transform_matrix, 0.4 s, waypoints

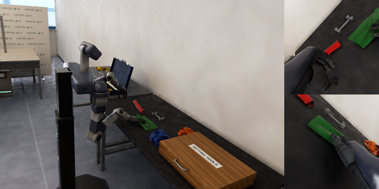R 460 17 823, 24 1 -97, 97 5 24, 29, tips 56 104 74, 27 142 98, 5 153 103, -17 144 99, -40 122 84. L 433 265 1003, 0 0 -100, -99 15 0, 24, tips 15 -27 124, 21 -66 125, 4 -66 125, -13 -67 122, -27 -69 109. Base. Camera -312 -1577 1799, 43 83 -35, 90 -43 8
right matrix: -0.050 0.968 0.245 0.460 0.999 0.050 0.005 0.017 -0.007 0.245 -0.970 0.823; gripper: 0.029; thumb: 0.056 0.104 0.074; index: 0.027 0.142 0.098; middle: 0.005 0.153 0.103; ring: -0.017 0.144 0.099; little: -0.040 0.122 0.084
left matrix: -0.154 -0.988 -0.002 0.433 -0.988 0.154 0.000 0.265 0.001 0.002 -1.000 1.003; gripper: 0.024; thumb: 0.015 -0.027 0.124; index: 0.021 -0.066 0.125; middle: 0.004 -0.066 0.125; ring: -0.013 -0.067 0.122; little: -0.027 -0.069 0.109
base: 0.000 0.000 0.000

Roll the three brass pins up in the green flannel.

right matrix: -0.059 0.951 0.303 0.451 0.998 0.053 0.027 0.017 0.009 0.304 -0.952 0.835; gripper: 0.030; thumb: 0.056 0.104 0.075; index: 0.027 0.143 0.097; middle: 0.004 0.154 0.102; ring: -0.018 0.145 0.097; little: -0.040 0.124 0.083
left matrix: -0.154 -0.988 -0.002 0.433 -0.988 0.154 0.000 0.265 0.000 0.002 -1.000 1.003; gripper: 0.025; thumb: 0.015 -0.027 0.125; index: 0.021 -0.067 0.125; ring: -0.013 -0.066 0.122
